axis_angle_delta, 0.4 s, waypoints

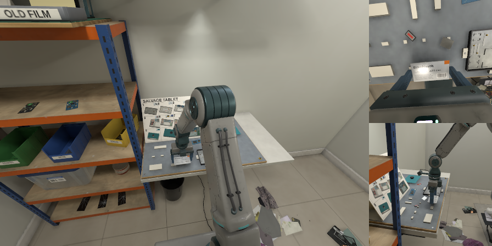R 538 77 60, 0 0 -100, 0 -100 0, 95. Base. Camera 10 153 732, 79 -13 -61, -16 -99 1

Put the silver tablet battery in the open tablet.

position: 1.1 -15.7 -0.4; rotation: 0.37 0.91 -0.21 0.3; gripper: 9.2
base: 0.0 0.0 0.0
